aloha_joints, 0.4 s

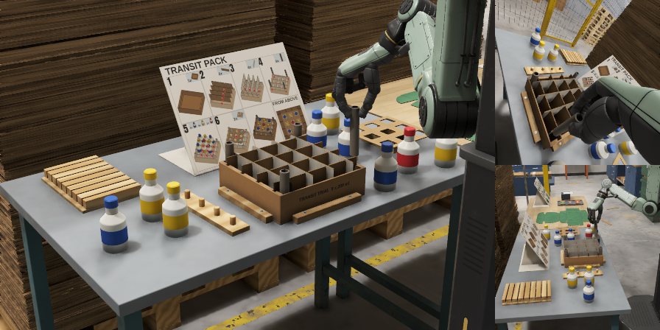R joints 33 -7 123 36 -101 -60, 426 -72 221, 0 1 -100, 77 64 1, 12, tips 20 40 148, 31 71 150, 8 72 150, -14 52 67. Torso joints 828. Base. Camera -815 994 780, 78 -48 -39, -53 -85 -2
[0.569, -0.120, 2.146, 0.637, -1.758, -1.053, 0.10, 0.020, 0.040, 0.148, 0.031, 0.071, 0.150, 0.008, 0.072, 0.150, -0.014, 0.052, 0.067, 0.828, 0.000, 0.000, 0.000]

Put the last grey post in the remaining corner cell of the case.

[0.585, -0.120, 2.132, 0.636, -1.749, -1.079, 0.00, 0.020, 0.053, 0.144, 0.030, 0.064, 0.147, 0.008, 0.065, 0.147, -0.014, 0.052, 0.067, 0.828, 0.000, 0.000, 0.000]
